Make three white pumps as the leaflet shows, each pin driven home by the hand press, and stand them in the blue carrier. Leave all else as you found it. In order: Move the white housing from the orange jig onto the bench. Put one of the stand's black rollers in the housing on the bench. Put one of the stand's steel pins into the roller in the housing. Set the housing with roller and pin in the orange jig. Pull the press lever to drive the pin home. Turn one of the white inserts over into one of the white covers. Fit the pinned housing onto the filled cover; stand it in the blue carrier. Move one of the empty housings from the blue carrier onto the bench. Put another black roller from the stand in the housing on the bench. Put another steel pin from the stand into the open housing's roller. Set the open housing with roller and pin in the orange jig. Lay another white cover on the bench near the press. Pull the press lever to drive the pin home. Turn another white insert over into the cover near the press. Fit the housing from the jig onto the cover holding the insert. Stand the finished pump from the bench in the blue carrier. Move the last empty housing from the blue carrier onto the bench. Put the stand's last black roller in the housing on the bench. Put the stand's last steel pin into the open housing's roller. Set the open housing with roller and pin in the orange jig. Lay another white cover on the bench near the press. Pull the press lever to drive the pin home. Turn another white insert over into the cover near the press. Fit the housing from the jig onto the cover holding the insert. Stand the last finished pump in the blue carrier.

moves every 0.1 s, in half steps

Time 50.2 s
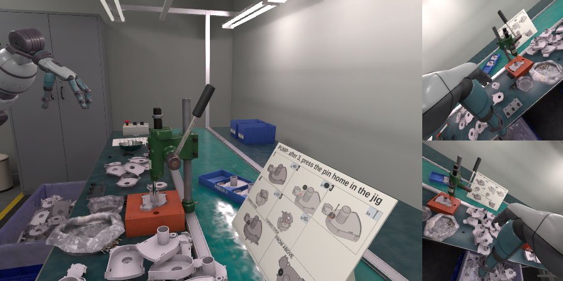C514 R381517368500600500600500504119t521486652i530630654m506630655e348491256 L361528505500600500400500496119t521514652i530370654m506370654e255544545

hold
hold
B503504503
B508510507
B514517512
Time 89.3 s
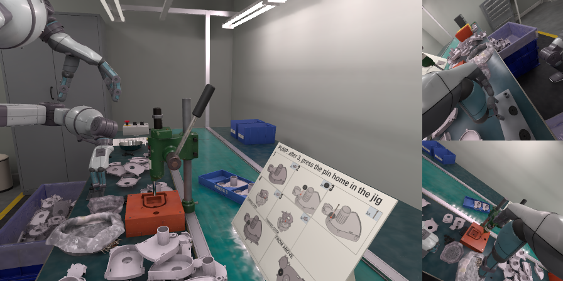C514 R408517452500600500597500526119t521486652i530630654m506630655e401491334 L387611501499600500473500596000t524454633i527432635m509445593e295550595

Lt500501500i500501500
Lt500499499i500501499m500500499
Lt501497498i501503498m500501496
Lt501494497i501505497
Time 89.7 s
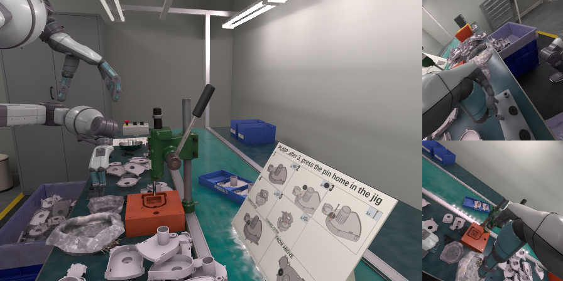C514 R408517452500600500597500526119t521486652i530630654m506630655e401491334 L387610501499600500473500596000t524453633i528434635m509445592e295550595

Lt500497499i500502499m500500496
Li500502499m500500496
Lm500500496
L500494500m500500497
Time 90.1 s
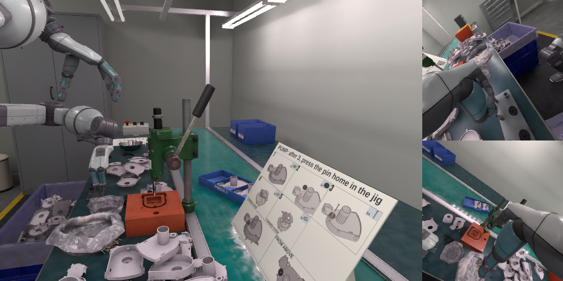C514 R408517452500600500597500526119t521486652i530630654m506630655e401491334 L387610501500600500473500596000t524452632i528434635m509446586e295550595

L501482501i500503499
L506468500m500499499
L514460500500496500500m500499497
L535456500500490500500e526484495
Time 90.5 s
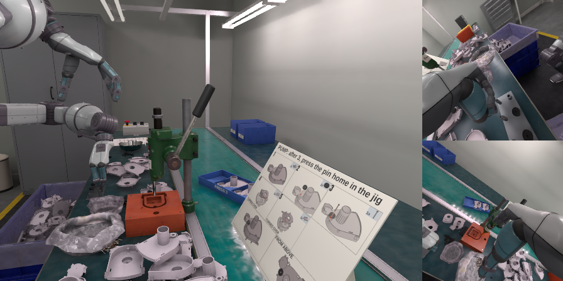C514 R408517452500600500597500526119t521486652i530630654m506630655e401491334 L388605501500600500472500596000t524452633i528435635m509445583e296549595

L565456502499484501500e546480490
L591458500500480500500
L603468499500476500500
L608478498500474500500
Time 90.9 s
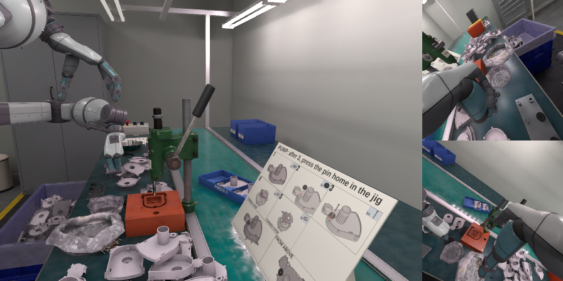C514 R408517452500600500597500526119t521486652i530630654m506630655e401491334 L404597501499600499460500592000t524452633i528435635m509445582e307546592

L609486496500474500500t501497499i501503499m500500499e572498474
L609496496501474499500t501496498i501504498m500500498e570494472
L609508496503472497500t501495498e570496470
L596524497500472497500i501505497m500500498e559504472
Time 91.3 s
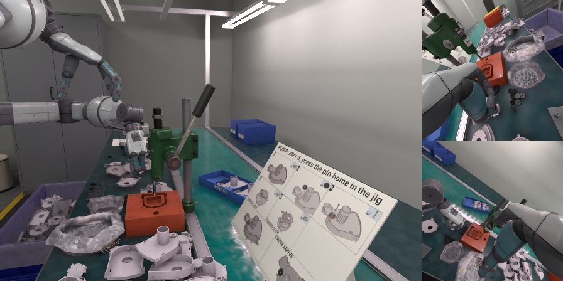C514 R408517452500600500597500526119t521486652i530630654m506630655e401491334 L426596501498600499444499583000t524452633i528435635m509445580e322546586

L575538498500476497500t501494497i501506497
L545538501500484497500
L520524501
Lt501493497
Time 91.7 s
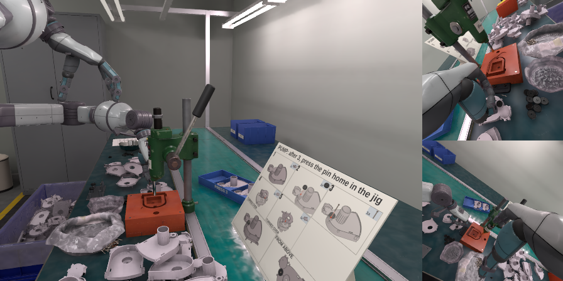C514 R408517452500600500597500526119t521486652i530630654m506630655e401491334 L437602501498600499435500576000t524452633i528435635m509445579e328548583

Lt500495498i500504497m500499500
L497500500501498499500t500497499i500503498
Lm500500501
L500500500m500501502
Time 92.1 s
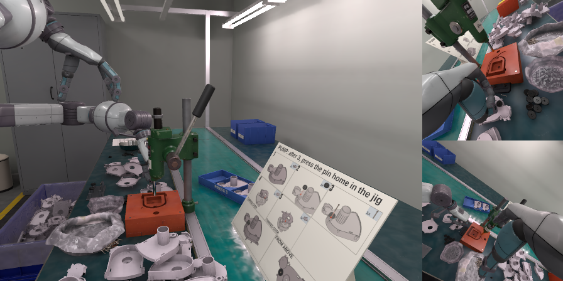C514 R408517452500600500597500526119t521486652i530630654m506630655e401491334 L436602501499600499434500575000t524452633i528435635m509444579e328548583

Lm500501502
hold
hold
L499512501500502497500
L497522503502502493500
